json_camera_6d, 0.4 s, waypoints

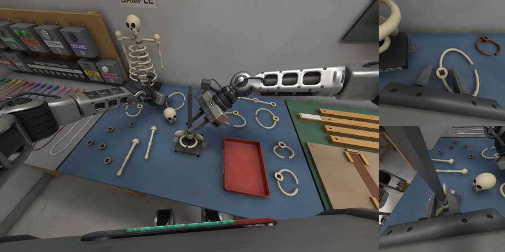R 4 0 446, -73 58 37, -31 -76 57, 25. L -123 -154 682, 42 -13 90, 84 43 -33, 45. Base. Head -4 53. Camera 470, 0 -60 -80
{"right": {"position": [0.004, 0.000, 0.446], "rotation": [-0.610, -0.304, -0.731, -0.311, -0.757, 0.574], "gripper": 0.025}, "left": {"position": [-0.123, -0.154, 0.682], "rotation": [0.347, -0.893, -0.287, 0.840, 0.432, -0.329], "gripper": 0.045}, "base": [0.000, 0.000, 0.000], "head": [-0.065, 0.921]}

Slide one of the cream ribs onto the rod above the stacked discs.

{"right": {"position": [0.004, 0.000, 0.446], "rotation": [-0.610, -0.304, -0.731, -0.311, -0.757, 0.574], "gripper": 0.045}, "left": {"position": [-0.123, -0.153, 0.682], "rotation": [0.346, -0.895, -0.280, 0.840, 0.429, -0.333], "gripper": 0.016}, "base": [0.000, 0.000, 0.000], "head": [-0.065, 0.920]}
